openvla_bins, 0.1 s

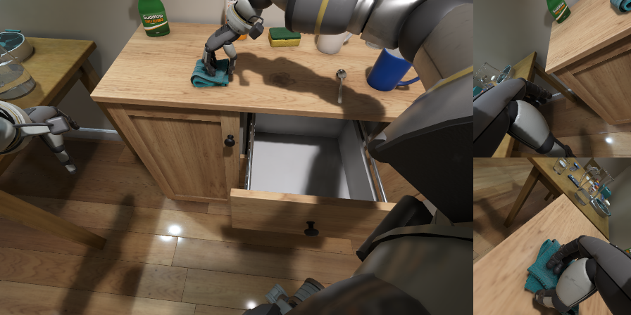R -39 -229 567, 6 56 83, -100 -2 8, 33, tips 13 17 104, 18 62 105, 4 63 105, -11 59 102, -24 61 93. L -301 -21 392, -2 52 85, 37 80 -48, 81, tips 13 10 103, 18 -89 104, 3 -89 105, -11 -90 102, -24 -88 86. Camera 1185, 0 -55 -83

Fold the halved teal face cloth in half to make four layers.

128 124 123 128 128 128 101 128 129 128 128 127 128 128 127 128 128 127 128 128 127 128 128 128 128 128 128 128 255 128 128 128 128 128 128 128 128 128 128 128 128 128 128 128
